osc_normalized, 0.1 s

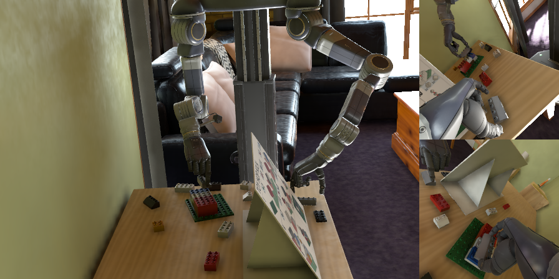R 444 -114 93, 0 0 -100, 89 46 0, 38, tips 14 12 124, 14 83 125, 6 45 62, -10 43 56, -22 42 51. L 428 216 45, 0 -1 -100, 5 100 -1, 52, tips 15 -1 124, 15 -92 126, 6 -44 74, -10 -40 66, -22 -39 60. Base. Camera 2018 254 777, -93 -20 -32, -18 98 -8

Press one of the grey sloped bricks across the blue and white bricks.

[0.003, 0.000, -0.017, -0.005, -0.006, -0.006, 0.53, 0.000, 0.000, 0.000, 0.000, 0.000, 0.000, 0.000, 0.000, 0.000, 0.000, 0.000, 0.000, 0.000, 0.000, 0.000, 0.000, 0.000, 0.000, 0.000, 0.000, 0.000, -0.08, 0.000, 0.000, 0.000, 0.000, 0.000, 0.000, 0.000, 0.000, 0.000, 0.000, 0.000, 0.000, 0.000, 0.000, 0.000, 0.000, 0.000, 0.000]
